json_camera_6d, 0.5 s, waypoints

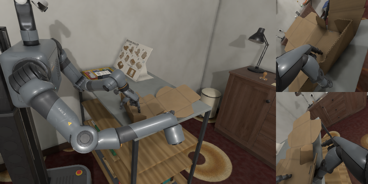R 149 177 972, -48 -2 88, 86 21 47, 72, tips 16 -14 121, 29 104 124, 6 44 75, -13 40 67. L -47 101 1111, -18 83 53, -98 -14 -13, 66, tips 17 8 122, 29 -104 124, 6 -44 75, -13 -40 67. Base. Camera 1447, 5 -89 -46
{"right": {"position": [0.149, 0.177, 0.972], "rotation": [0.192, -0.978, 0.080, 0.857, 0.207, 0.471], "gripper": 0.072, "thumb": [0.016, -0.014, 0.121], "index": [0.029, 0.104, 0.124], "middle": [0.006, 0.044, 0.075], "ring": [-0.013, 0.040, 0.067]}, "left": {"position": [-0.047, 0.101, 1.111], "rotation": [0.034, 0.545, -0.838, -0.982, -0.137, -0.129], "gripper": 0.066, "thumb": [0.017, 0.008, 0.122], "index": [0.029, -0.104, 0.124], "middle": [0.006, -0.044, 0.075], "ring": [-0.013, -0.040, 0.067]}, "base": [0.000, 0.000, 0.000]}

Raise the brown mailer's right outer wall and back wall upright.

{"right": {"position": [0.132, 0.148, 1.009], "rotation": [0.163, -0.975, 0.149, 0.772, 0.220, 0.597], "gripper": 0.070, "thumb": [0.019, -0.012, 0.122], "index": [0.029, 0.106, 0.124], "middle": [0.006, 0.044, 0.074], "ring": [-0.013, 0.040, 0.067]}, "left": {"position": [-0.050, 0.109, 1.115], "rotation": [0.020, 0.550, -0.835, -0.973, -0.179, -0.142], "gripper": 0.050, "thumb": [0.017, 0.008, 0.122], "index": [0.028, -0.091, 0.127], "middle": [0.006, -0.044, 0.075], "ring": [-0.013, -0.040, 0.067]}, "base": [0.000, 0.000, 0.000]}
